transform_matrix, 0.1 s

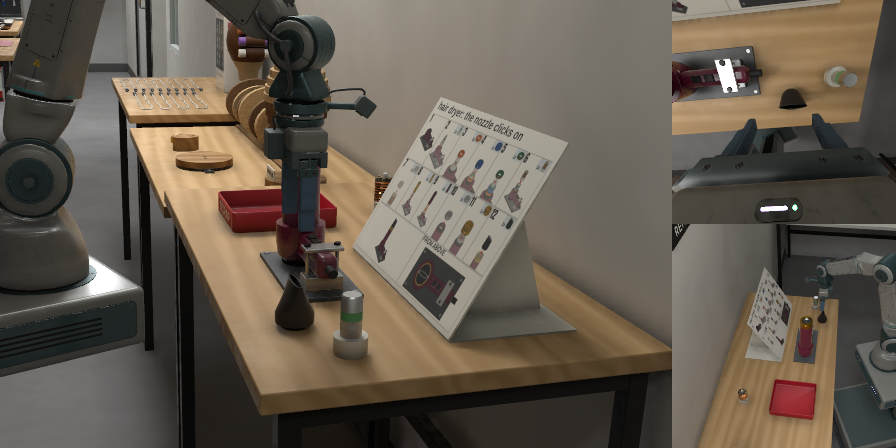R 297 -331 155, 0 0 -100, -36 -93 0, 79. Base. Camera -388 -1275 471, 60 75 -27, 79 -62 3
matrix: 0.932 -0.362 -0.002 0.297 -0.362 -0.932 0.005 -0.331 -0.003 -0.004 -1.000 0.155; gripper: 0.079
base: 0.000 0.000 0.000

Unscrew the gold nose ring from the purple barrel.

matrix: 0.932 -0.362 -0.003 0.314 -0.362 -0.932 0.008 -0.307 -0.006 -0.006 -1.000 0.197
